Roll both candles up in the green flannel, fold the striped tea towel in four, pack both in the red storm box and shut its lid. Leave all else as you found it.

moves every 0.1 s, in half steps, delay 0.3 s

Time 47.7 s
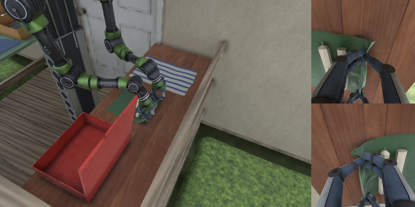C547 R493729443498600501409498542000t500494642i512506644m488506644e393676461 L510729480497600501591503458000t500508647i512496649m488496648e438678551

R413492541487500473500 L415492542489500474500i500515493
R410508542485500468500m500494498 L412510543486500469500t500483491
R413526541483500466500i500494498 L415526542483500466500
R418536539483500466500 L420536539483502466500
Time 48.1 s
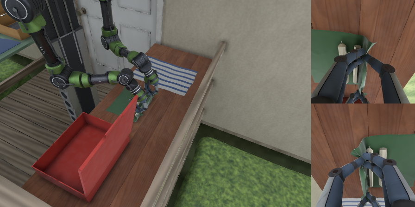C547 R484724448504600498409505542000t500494642i512506645m488506645e382678463 L500724484504600498591495458000t500507646i512496648m488496647e431678559

R428538534486498469500 L431538533484502470500
R441534529489498474500t500507497m500495498 L444534527486502475500t500484492i500514493m500513494
R460522519t500500499i500501499m500502499 L461522517491502484500t500493495i500505496m500504497
R476512512t500486502i500514501m500515501 L477510510t500511499i500487499m500487500
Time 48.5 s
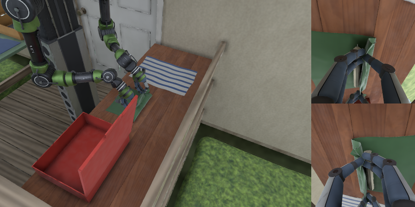C547 R469728454525596488413527541000t500493642i512506645m488506645e354676462 L486728491525596489588473460000t500507646i512496648m488496647e422673583

R486504507t500477503i500523502m500523502 L487502506t500521499i500479499m500480499
R490500505t500478503i500522502m500521502 L489498506t500525500i500477500m500476500
R487498506i500514501 L489496506t500517500i500481500m500481500
R487494506 L487494506m500489500
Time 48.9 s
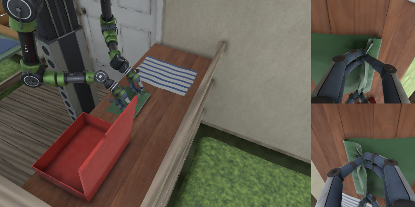C547 R464731457531594485415535539016t500483644i512516646m488516646e347675460 L481731493531594485585465460009t500515645i512488647m488488647e424670590

R486486507 L485486505t500502500i500495500
R484476507t500499500m500501500 L484478507
R477466510501500503500 L477466510502500505500
R467462513505500510500 L467462517505500510500
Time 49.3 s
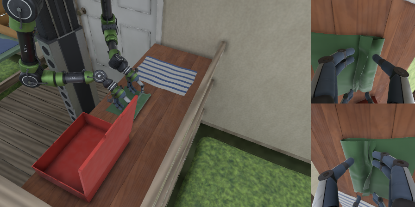C547 R462730458531594485415534539042t500470645i512530647m488529646e345674460 L479730494531594485585465460044t500531645i512471647m488471647e425670591

R451478520509500521500 L454478525509500521500
R438502525514500531500 L440502532514500529500
R430522530518500537500 L432522536518500537500
R427530532521500540500 L430530537520500542500
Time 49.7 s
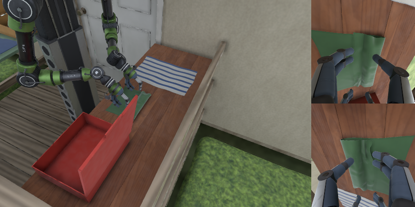C547 R457725460527595487413530540043t500469645i512530647m488530646e342673458 L474725497527595487587470460044t500531645i512470647m488470646e426669595

R433528527518500537500 L437530533519500540500
R444524523515500532500 L448524529515500532500
R464516516511500521500 L465514518509500521500
hold
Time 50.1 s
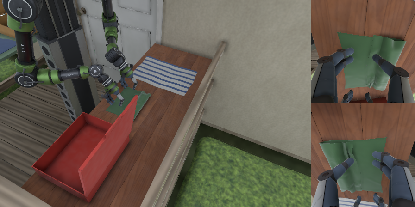C547 R447728464510599496410511542043t500469645i512530647m488530646e341673458 L465728502509599496590490458044t500531645i512470647m488470646e427668596

hold
L497502501
hold
hold
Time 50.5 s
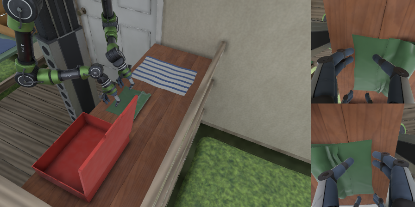C547 R441731466498600501409498542043t500469645i512530647m488530646e341673458 L459731505498600501591503458044t500531645i512470647m488470646e426668596

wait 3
R501500498
hold
hold
R500500500
hold
hold
R504510500 L503510499
R508522497 L507522498
R512532496498500499500 L510532495
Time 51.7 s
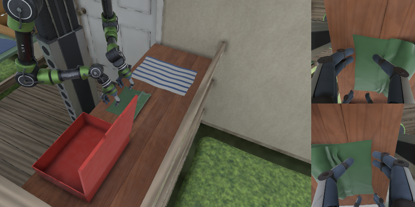C547 R441731466498600501409497542043t500469645i512530647m488530646e341673458 L459731505497600501591503458044t500531645i512470647m488470646e426668596

R513538494 L510538495
R510536495 L508534497501500498500
R506530496 L505528498
R503518499 L503518499
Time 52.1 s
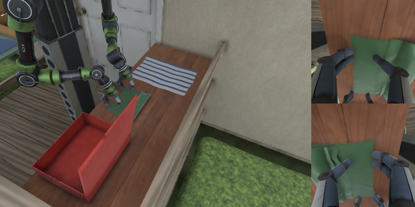C547 R442734466498600501409498542043t500469645i512530647m488530646e342673459 L460734504497600501591503458044t500531645i512470647m488470646e425668595

hold
hold
hold
R502508501t500502501i500496500m500497500 L501508498t500497501i500503500m500504500
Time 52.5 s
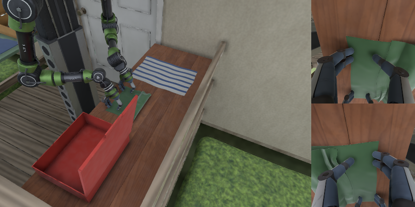C547 R444738465498600500409498542043t500470645i512530647m488530646e344674459 L461738504498600501591502458044t500531645i512470647m488470646e425669594

R504508500t500504499i500496499 L503508497t500496500i500504500
R505510498t500509498i500492499m500492499 L504508495t500491498i500508498m500508498
R505510498t500514496i500489497m500488497 L506508496501500503500t500486496i500512497m500511497
R507508498i500490498 L506508496t500487497i500511498m500510498
R507508498t500510498i500491499m500491499 L506506496t500490498i500509499m500508499
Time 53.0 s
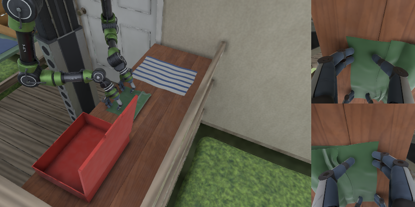C547 R444738465499600500409499542038t500473645i512527646m488528646e344674460 L461738504499600501591502458039t500528645i512472647m488472646e425669593

R507506498t500506499i500494500m500494500 L506506496t500493499i500507499m500506499
R507506498t500505500i500494500m500495500 L506506496t500494499i500506499m500506499
R507506498t500505500i500495500m500495500 L507504494i500505500m500506500
R509506499i500495500m500495500 L507504494t500496500i500504500
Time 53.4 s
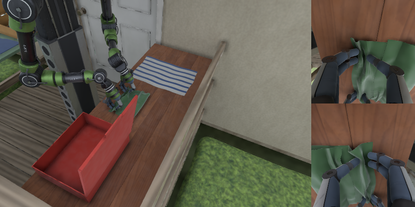C547 R445739465498600501409498542016t500485641i512518644m488517644e345674460 L462739503498600501591503458016t500515642i512483644m488482644e425670592

R507506498t500504499i500496500m500495500 L507504494t500496500i500504500m500504500
R507506498t500504499i500496500m500496500 L506504496t500496500i500504500m500504500
Rt500504499i500497500m500497500 L505504498t500496499i500504500m500504500
Ri500497500m500497500 Li500504500
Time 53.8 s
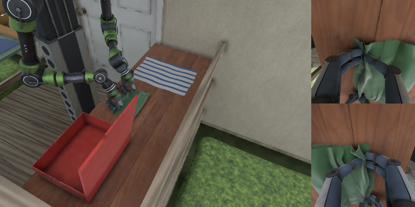C547 R447739465498600501409498542002t500491641i512510643m488510643e347675460 L463739502497600501591503458003t500509641i512490643m488489643e424670590

Rt500503499 Lt500496499i500504500m500504500
R503502499t500503499i500497500m500497500 L503502499
R506488496t500504499 L507490498i500504500
R511470494 L515472495t500495498i500505499m500504499
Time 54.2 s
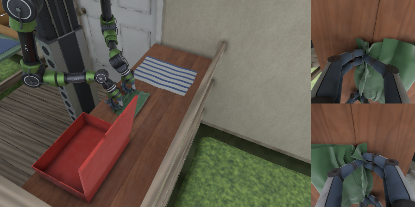C547 R447739465498600501409498542000t500494641i512507643m488507643e347675460 L464739502498600501591503458000t500507641i512492643m488492643e424671590

R521446491i500497499m500497499 L523448490
R529426488t500505499m500496499 L529428486t500494498i500505498m500504499
R537420482i500496499 L540422481
R547424478499500502500 L551424475i500505498m500504499
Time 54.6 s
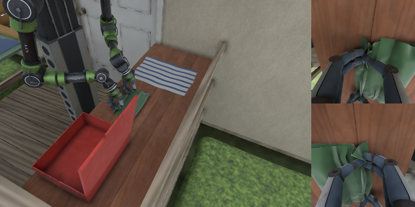C547 R449735464498600501409498542000t500494641i512507643m488507644e349675461 L466735501497600501591503458000t500507642i512493644m488493644e423671589

R561436470500500504500t500505498i500495499m500495499 L563434471501500503500i500506498m500505498
R572450466503500508500m500494498 L572448466504500506500t500494498
R579470462507500516500t500506497i500494498 L579468462507500514500
R584488460509500521500m500494498 L584488460512500520500t500493497
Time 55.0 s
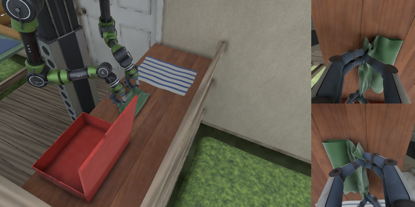C547 R456723461497600501409497542000t500495642i512507644m488507644e356677463 L473723497497600501591503458000t500506642i512493644m488493644e422673582

R582506461511500526500 L584508462513500527500m500506498
R577524464514500529500 L579526464514500529500i500507497
R569544467515500532500 L571544468515500532500
R564556469515500532500 L563556471515500532500
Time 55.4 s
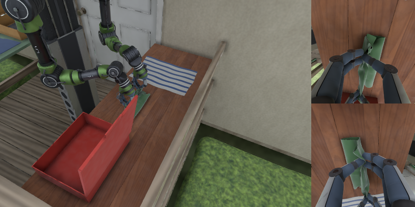C547 R467720456489599504410488542000t500495642i512506644m488507645e370678464 L484720492490599506590512458000t500506642i512493645m488493644e425676569

R553558474514500529500 L553558476512500529500
R542550480510500523500i500495498 L542550480510500523500
R527532487507500514500t500499500i500502500m500501500 L529534488t500501500i500500499m500499500
R516516493t500485503i500514502m500513502 L516516491503500508500t500514503i500487502m500486502
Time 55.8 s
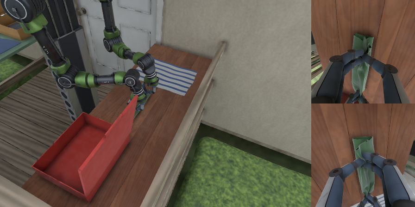C547 R479728450470594513414467540000t500495642i512506644m488507645e396675461 L496728487470594515586533461000t500506642i512493645m488493645e440678549

R510504495t500476503i500522502m500522502 L510504495t500523503i500478502m500478502
R509500495t500477503i500521502m500521502 L509498495t500522503i500479502m500479502
R510498495 L510498495t500514501
R511496494m500506500 L510496495
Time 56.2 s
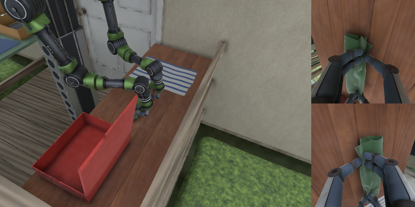C547 R483732448464592516417460538008t500488644i512513645m488512646e403673459 L500732485464592517583540461008t500513644i512488645m488487646e445677544

R513484494 L513488494
R514472491t500497500i500504500m500504500 L514476493499500497500t500503500i500497500m500497500
R511458483496504494500t500494500i500506500m500507500 L520462488498502495500t500506500i500493500m500494500
R507454472492508488500i500506500 L526454484494504489500i500494500
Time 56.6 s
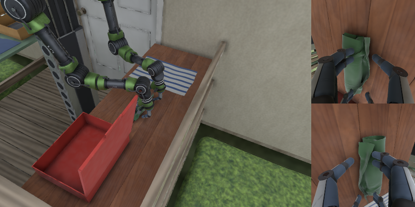C547 R485732447464592516417460538043t500469646i512529647m488529647e405672459 L502732484463591517583540462043t500531646i512471647m488471647e446677543

R495464459487514478500 L532460478488508480500
R486476449481518471500 L536474473484510470500
R479488440479522466500t500499500 L540484469480512464500
R477492439477522465500 L541490467479514461500
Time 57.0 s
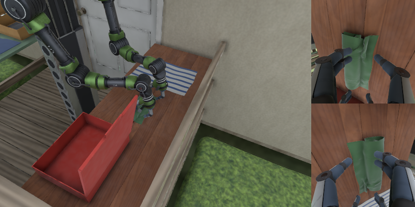C547 R487725443470594514416466543054t500464646i512535647m488535647e404672458 L506726481469594515584535459054t500536646i512465647m488465647e448676541

R477494444481520467500 L540492470480512464500
R480494451483518472500 L534494475484512470500
R486496469488512480500 L522496483489508479500
hold
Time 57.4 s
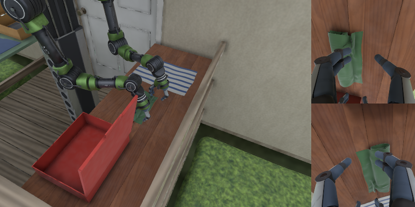C547 R485724435487599507417485554056t500463646i512536647m488536647e395675459 L513724477486599508586516451055t500536646i512464647m488465647e446677543

hold
hold
hold
hold
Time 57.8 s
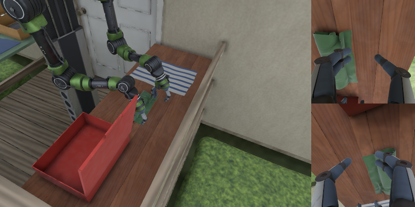C547 R483723429498600502420497560056t500463646i512536647m488536647e387677460 L517723474498600502585503447055t500537646i512464647m488465647e444677544

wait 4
B499502501
B497510503
B493520506
B489530510
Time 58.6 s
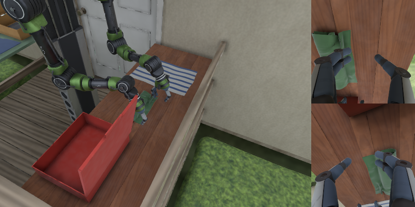C547 R483724429498600501420497560056t500463646i512536647m488536647e387677460 L517723474498600502585503447055t500537646i512464647m488465647e444677545

B485539513
B482547515
R499498504 B480553517
B478558518
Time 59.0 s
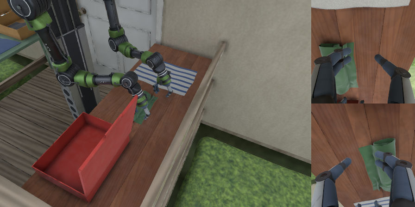C547 R488724441498600502419497558056t500463646i512536647m488536647e390677468 L520723487498600502586503449055t500537646i512464647m488465647e446677554

B477560519
B477561520
B477560520
B478558518
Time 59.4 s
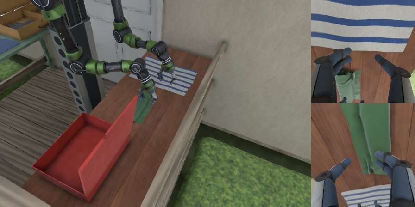C547 R499724477498600501415497553056t500463646i512536647m488536647e401677499 L529723524498600502589503454055t500537646i512464647m488465647e451677588

B479553517
B482547515
B485540513
B489531510
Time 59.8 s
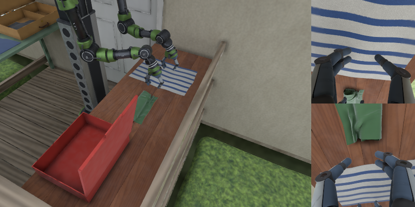C547 R507723510497600501412497548056t500463646i512536647m488536647e408677527 L535723559498600501591503460055t500537646i512464647m488465647e453677619

B492521507
B496511504
hold
hold
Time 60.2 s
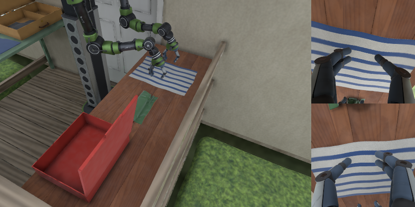C547 R511723528497600501411497545056t500463646i512536647m488536647e411677540 L537723578498600501593503462055t500537646i512464647m488465647e453677633

hold
hold
hold
R499518502 L499520502500504500500
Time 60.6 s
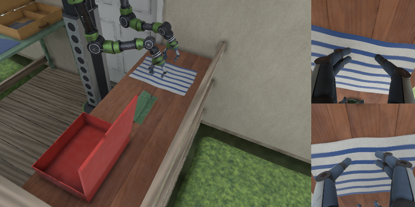C547 R512723530497600501411497545056t500463646i512536647m488536647e412677543 L537723579498600502593503463055t500537646i512464647m488465647e453677636

R501540498 L501540498500508500500
R500566496 L501566498498512499500
R500578496500502500500 L501576496498514499500
R499570497 L501570498498512499500
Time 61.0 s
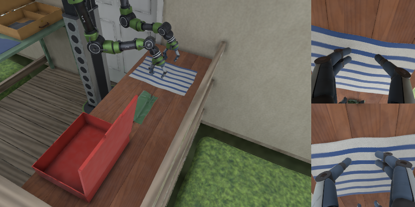C547 R512726530497600501411497545056t500463646i512536647m488536647e412677543 L537726579497600502592503461055t500537646i512464647m488465647e453677636

R500552500 L500552500
R500530500 L499532502
hold
hold
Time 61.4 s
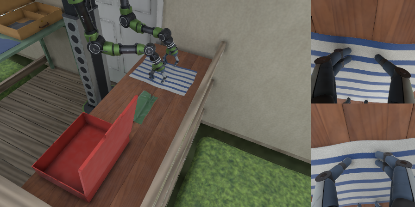C547 R512736529497600501411497546056t500463646i512536647m488536647e412677543 L538736579498600501590503456055t500537646i512464647m488465647e453677637

Lt500502500
Rt500499500 L497506501m500499500
hold
Rt500503500i500496500m500496500 Lt500498500i500503500m500503500
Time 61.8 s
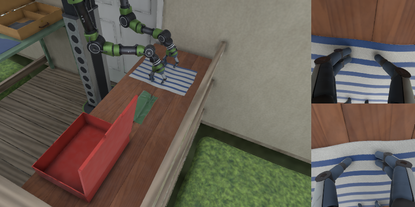C547 R512738529498600501411498546055t500464645i512536647m488536647e412677543 L538738579499600501589502455054t500536645i512465647m488465647e453677637

R497506501t500505500 Lt500495499i500504499m500504499
R497508501t500510499i500492499m500492499 L496506499t500489499i500508499m500508499
R497508503t500516497i500489498m500488498 Lt500484497i500511498m500511498
R497508503t500515497i500489498m500488498 Lt500486497i500511498m500511498
Rt500512497i500490498m500489498 Lt500488497i500510498m500510498
Rt500506499i500493499 Lt500494499m500507499
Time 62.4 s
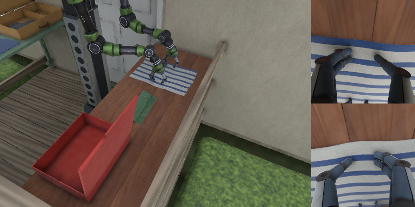C547 R513738529499600501411498546045t500469645i512531646m488531646e412677543 L538738579499600501589502455045t500531644i512469646m488469646e453677637

R500504500500500500500t500501501i500497500m500496500 L498502499t500499501i500503501m500503501
Ri500499501 Lt500499501i500503501m500503501
Rt500498502m500500501 L498502499t500500501
R499504502t500500501i500499501m500499501 Lt500497500i500503500m500503500
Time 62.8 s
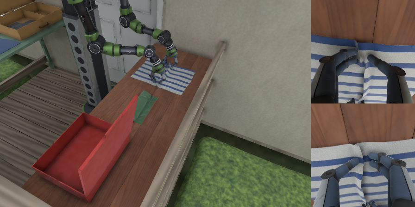C547 R512739529498600501411497546020t500483642i512520644m488520644e412677543 L537739579498600501589502455021t500518642i512479644m488480644e453677637

Rt500504500i500495500m500495500 L499504497t500493498i500506499m500506499
R499506504t500507498i500493499m500492499 Lt500492498i500507499m500507499
R499506504t500508498i500493499 L497504497m500507499
Rt500507498i500494499m500493499 Lt500495499i500505499m500505499
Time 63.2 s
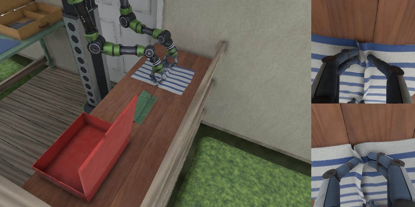C547 R512739529498600501411498546019t500483643i512519645m488520645e412677543 L537739579498600501589502455019t500517643i512482644m488482645e453677637

R499504502t500505499i500495499m500495499 Lt500496500i500504500m500504500
Rt500504499i500495499m500495499 Lt500496500i500504500m500504500
Rt500504500m500496500 L498502499i500504500
R499504502t500504499i500496500 Lt500496499i500504500m500504500
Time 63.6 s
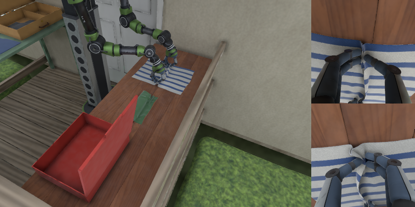C547 R512739530498600501411497546003t500491641i512511643m488511643e412677543 L537739578498600501589502455003t500509641i512489643m488489643e453677636

R501504503m500496500 L496504499t500495498i500505499m500504499
Rt500505498i500495499 Lm500505499
Rm500496499 Li500505499
hold
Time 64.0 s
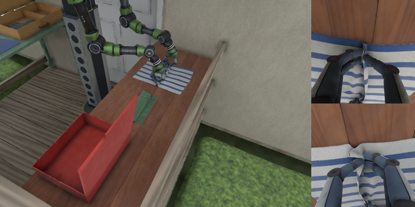C547 R512739530498600501411498546000t500493642i512509643m488509644e412677543 L537739578498600501589502455000t500508642i512490644m488491644e453677636

Rm500495499 Lt500494498
R499506502 Li500505499
hold
Rt500506498 Lm500505499
R504496500 L504496495i500506499
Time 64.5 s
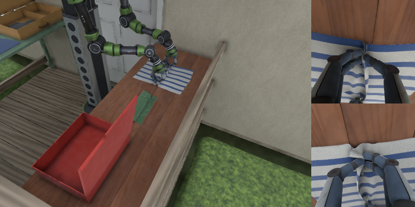C547 R513739530498600501411498546000t500492642i512509644m488509644e413677543 L537739578498600501589502455000t500508642i512491644m488492644e453677636

R516480493 L515480489499498502500t500493498
R533454483i500495499 L533456481499494502500i500506498m500505498
R551424473t500506498i500495499m500495498 L551426473500492500500t500492497i500506498
R562404468 L562404468500490500500i500507498m500506498
R567392466i500495498m500495498 L565392466500488500500
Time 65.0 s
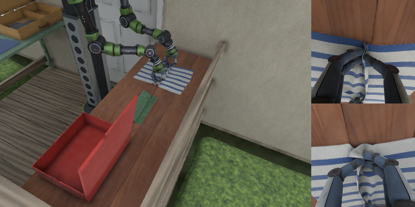C547 R514738530498600501411497546000t500494642i512508644m488508644e415676543 L538737577498600501589503455000t500508643i512491645m488492645e455677635

R564386467t500506497i500494498m500494498 L564386467500488500500t500492497i500507497
R560382468 L562382468500488500500i500507497m500507498
R557378471 L557380471500490500500
R552376471t500507497 L551376473500490500500t500491496i500508497m500507497
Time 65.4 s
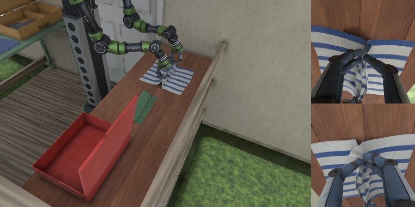C547 R524723525498600501411498546000t500494642i512508644m488508644e426673541 L548723572497600501592503460000t500508643i512491645m488492645e465674628

R550374472 L549376474501492498500
R549374474 L549374474501492498500m500507497
R544384476 L544384476500492500500
R535404482i500494498 L536402480500492500500
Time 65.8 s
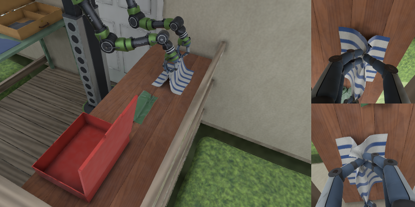C547 R532706520498600501411498546000t500494642i512508644m488508644e435670539 L556706568497600501594503465000t500508643i512491645m488492645e473670622

R524432488 L524432488
R511460494 L513460494
hold
R500492500 L500492500
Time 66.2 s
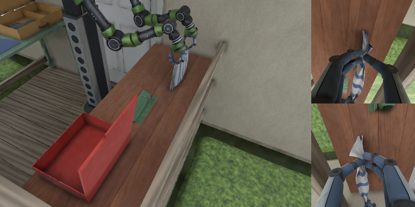C547 R541686516498600501411498546000t500494642i512508645m488508645e448662536 L565686563498600501595502470000t500508643i512491645m488493645e485662614

hold
hold
hold
hold
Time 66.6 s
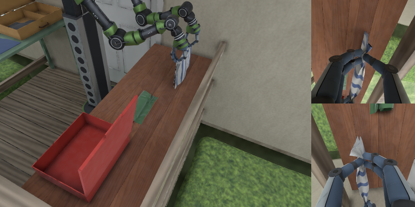C547 R542683516498600501411498546000t500494642i512508645m488508645e449661536 L566683563498600501596502471000t500508643i512491645m488493645e486661614

hold
hold
hold
hold
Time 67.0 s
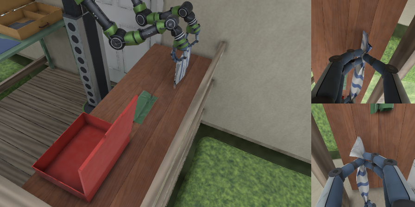C547 R542683516498600501411497546000t500494642i512508645m488508645e449661536 L566683563498600501596502471000t500508643i512491645m488493645e486661613

hold
hold
hold
hold
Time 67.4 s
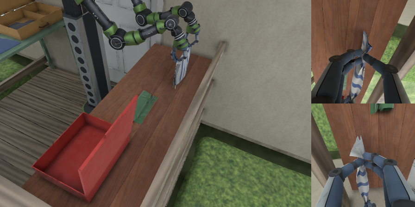C547 R542683516498600501411497546000t500494642i512508645m488508645e449661536 L566683563498600501596502471000t500508643i512491645m488493645e486661613

hold
hold
hold
hold
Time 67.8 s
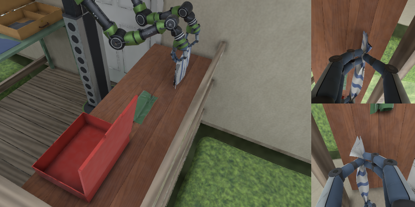C547 R542683516498600501411497546000t500494642i512508645m488508645e449661536 L566683563498600501596502471000t500508643i512491645m488493645e486661613

hold
hold
hold
R490514505498500495500 L490516505497504492500
R479534509495500490500 L477534508493508484500
